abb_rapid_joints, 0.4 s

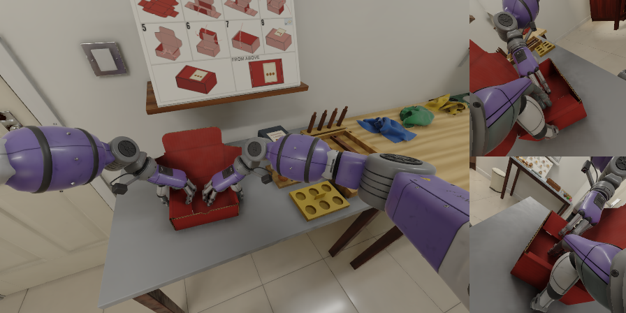R joints 85 37 -79 78 101 -54 -61, 516 -81 15, 2 3 -100, 5 100 4, 96, tips 16 -8 123, 21 101 126, 4 106 125, -13 107 121. L joints 118 27 -126 76 -37 40 110, 523 65 52, -5 5 -100, -4 100 5, 43, tips 15 -18 124, 24 -75 125, 6 -79 126, -10 -40 66. Torso joints 440. Base. Head -15 42. Camera 161 -22 530, 72 -19 -67, -26 -97 0
T_ROB_R: MoveAbsJ [84.8,36.8,-78.6,78.1,101.5,-53.5,-60.9], vmax, fine, tool0;
T_ROB_R: g_MoveTo 96.0;
T_ROB_R: Set_thumb [16.0,-7.9,122.7];
T_ROB_R: Set_index [21.0,101.4,125.6];
T_ROB_R: Set_middle [4.3,106.2,125.4];
T_ROB_R: Set_ring [-12.5,106.7,121.3];
T_ROB_L: MoveAbsJ [117.9,26.9,-126.3,76.1,-36.9,39.6,110.0], vmax, fine, tool0;
T_ROB_L: g_MoveTo 43.3;
T_ROB_L: Set_thumb [14.9,-18.3,124.5];
T_ROB_L: Set_index [23.5,-74.5,125.4];
T_ROB_L: Set_middle [6.5,-78.6,125.6];
T_ROB_L: Set_ring [-10.0,-40.3,66.2];
Set_torso [439.6];
Set_base [0.0,0.0,0.0];
Set_head [-15.0,41.9];

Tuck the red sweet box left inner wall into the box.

T_ROB_R: MoveAbsJ [85.6,35.3,-80.9,76.5,98.8,-54.6,-58.6], vmax, fine, tool0;
T_ROB_R: g_MoveTo 81.5;
T_ROB_R: Set_thumb [16.2,-7.5,122.8];
T_ROB_R: Set_index [21.6,106.3,123.6];
T_ROB_R: Set_middle [3.9,92.5,129.2];
T_ROB_R: Set_ring [-12.6,106.9,121.3];
T_ROB_L: MoveAbsJ [118.1,25.8,-126.7,75.2,-40.3,40.8,113.3], vmax, fine, tool0;
T_ROB_L: g_MoveTo 30.0;
T_ROB_L: Set_thumb [15.0,-27.1,123.3];
T_ROB_L: Set_index [23.8,-69.2,124.7];
T_ROB_L: Set_middle [6.5,-72.2,124.5];
T_ROB_L: Set_ring [-10.0,-40.3,64.2];
Set_torso [438.6];
Set_base [0.0,0.1,0.0];
